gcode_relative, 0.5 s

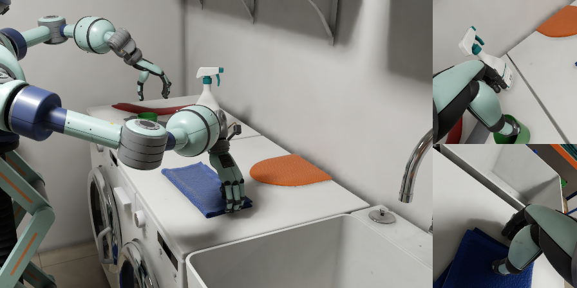R 603 -314 27, 0 9 -100, 3 -100 -9, 50, tips 15 14 124, 21 79 125, 4 79 126, -13 80 121. L 561 194 190, 1 0 -100, -100 4 -1, 70, tips 15 -4 124, 21 -89 126, 4 -89 125, -12 -90 121. Camera 66 -1330 656, 40 83 -37, 90 -43 2

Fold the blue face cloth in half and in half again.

T1 G91 G1 X0.0 Y2.7 Z-9.9 A0.8 B-0.1 C-0.1 S37.4
T1 M100 (thumb) -0.1 5.4 0.0
T1 M100 (index) 0.0 -6.3 0.0
T1 M100 (middle) -0.1 -6.9 -0.2
T1 M100 (ring) 0.0 -6.8 0.0
T2 G91 G1 X0.0 Y0.0 Z0.0 A0.0 B0.0 C0.0 S69.6
